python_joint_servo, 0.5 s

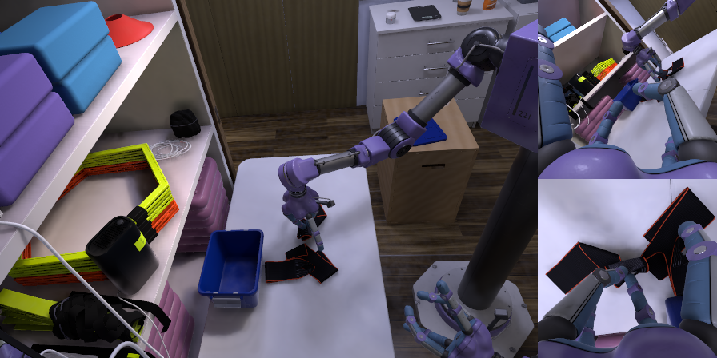R joints 35 15 67 63 -135 53, 651 -402 92, -5 0 -100, 99 -15 -5, 0, tips 0 -12 182, 116 0 177, 0 6 182, -116 0 177. L joints 21 8 66 138 -101 27, 645 79 235, 17 -97 15, -98 -18 0, 34, tips 0 27 179, 145 0 159, 0 -26 179, -145 0 159. Camera 1078 303 1140, -30 -66 -69, -83 54 -15
right.servo_j([0.611, 0.263, 1.175, 1.093, -2.349, 0.926])
right.gripper.move(0.000)
right.move_thumb(0.000, -0.012, 0.182)
right.move_index(0.116, 0.000, 0.177)
right.move_middle(0.000, 0.006, 0.182)
right.move_ring(-0.116, 0.000, 0.177)
left.servo_j([0.369, 0.143, 1.152, 2.410, -1.759, 0.475])
left.gripper.move(0.034)
left.move_thumb(0.000, 0.027, 0.179)
left.move_index(0.145, 0.000, 0.159)
left.move_middle(0.000, -0.026, 0.179)
left.move_ring(-0.145, 0.000, 0.159)

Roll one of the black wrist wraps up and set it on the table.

right.servo_j([0.584, 0.284, 1.253, 1.146, -2.365, 0.935])
right.move_thumb(0.000, 0.015, 0.164)
right.move_index(0.116, 0.000, 0.176)
right.move_middle(0.000, -0.029, 0.158)
right.move_ring(-0.116, 0.000, 0.176)
left.move_index(0.147, 0.000, 0.157)
left.move_middle(0.000, -0.027, 0.179)
left.move_ring(-0.147, 0.000, 0.157)
